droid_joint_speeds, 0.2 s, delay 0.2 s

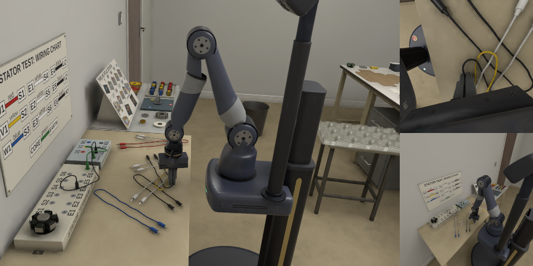R joints -2 33 129 0 18 -100, 309 9 12, 0 0 -100, 98 21 0, 2. Torso joints 508. Base. Camera 274 1225 794, -4 -91 -42, -100 2 7

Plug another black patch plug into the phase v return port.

[-0.26, -0.12, 0.01, 0.00, 0.11, 0.26, 1.00, 0.001, 0.000, 0.000, 0.00]
